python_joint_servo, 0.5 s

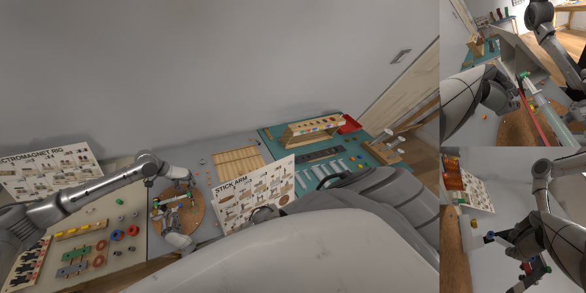R joints 11 5 -92 62 -100 -85 82, 364 99 116, 97 -18 -19, 26 65 71, 10, tips 16 37 134, 25 63 136, 7 63 135, -11 47 60. L joints 48 37 -73 109 87 -56 -24, 420 8 161, -31 4 -95, 14 99 0, 10, tips 16 -37 134, 25 -63 135, 7 -64 135, -11 -65 131. Torso joints 915. Base. Head -24 52. Camera 123 -29 827, 56 -25 -79, -41 -91 0
right.servo_j([0.197, 0.091, -1.603, 1.078, -1.746, -1.491, 1.435])
right.gripper.move(0.010)
right.move_thumb(0.016, 0.037, 0.134)
right.move_index(0.025, 0.063, 0.136)
right.move_middle(0.007, 0.063, 0.135)
right.move_ring(-0.011, 0.047, 0.060)
left.servo_j([0.843, 0.649, -1.275, 1.901, 1.521, -0.983, -0.414])
left.gripper.move(0.010)
left.move_thumb(0.016, -0.037, 0.134)
left.move_index(0.025, -0.063, 0.135)
left.move_middle(0.007, -0.064, 0.135)
left.move_ring(-0.011, -0.065, 0.131)
torso.move(0.915)
base.move(0.000, 0.000, 0.000)
head.move(-0.420, 0.908)

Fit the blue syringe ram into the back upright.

right.servo_j([0.197, 0.080, -1.597, 1.059, -1.750, -1.503, 1.442])
right.gripper.move(0.000)
right.move_thumb(0.019, 0.051, 0.130)
right.move_index(0.025, 0.055, 0.133)
right.move_middle(0.007, 0.056, 0.132)
left.gripper.move(0.011)
left.move_thumb(0.017, -0.037, 0.134)
